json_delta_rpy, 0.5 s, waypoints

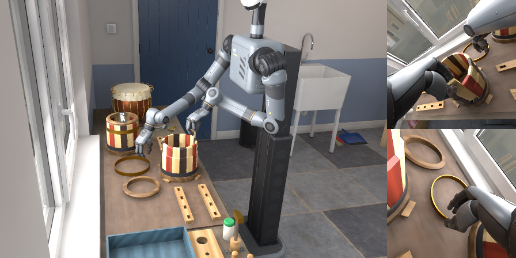R 582 -146 61, -11 -6 -99, 85 51 -13, 23, tips 17 27 124, 25 67 124, 6 66 124, -13 41 67. L 344 -25 227, 4 1 -100, -95 -31 -4, 5, tips 17 -37 122, 25 -60 124, 6 -59 124, -14 -43 56. Base. Camera 794 1618 980, -24 -89 -40, -97 25 3

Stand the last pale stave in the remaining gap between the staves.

{"right": {"position": {"x": -0.6, "y": -0.8, "z": 0.2}, "thumb": {"thumb_x": 0.1, "thumb_y": 0.0, "thumb_z": -0.7}, "index": {"index_x": -0.1, "index_y": 0.2, "index_z": 0.0}, "ring": {"ring_x": 0.0, "ring_y": 0.0, "ring_z": 0.1}}, "left": {"position": {"x": -0.7, "y": -0.1, "z": -17.3}, "rotation": {"roll": 0.0, "pitch": -0.1, "yaw": 0.0}, "grip": 0.00, "thumb": {"thumb_x": 5.4, "thumb_y": -31.1, "thumb_z": -16.1}, "index": {"index_x": -2.0, "index_y": 18.0, "index_z": -8.0}, "middle": {"middle_x": 0.0, "middle_y": 16.4, "middle_z": -8.3}, "ring": {"ring_x": 0.1, "ring_y": 0.0, "ring_z": -0.1}}}
